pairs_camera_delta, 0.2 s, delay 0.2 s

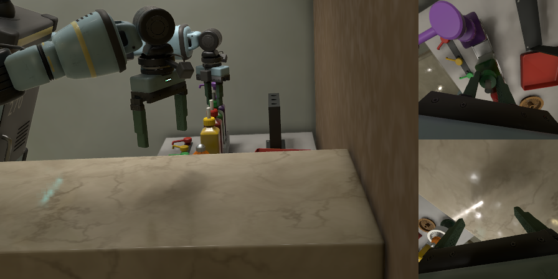R -90 -14 1265, 6 95 30, -57 28 -77, 110. L 18 -128 2180, 7 96 29, 75 14 -65, 35. Base. Camera 705, -7 -95 -29

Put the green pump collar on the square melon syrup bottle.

R: position x=+0 y=+0 z=+0 | L: position x=-1 y=+2 z=+1 rotation rx=+4.1 ry=+51.4 rz=+15.8 grip=-4 | base forward=+0 left=+0 turn_left=+0.0
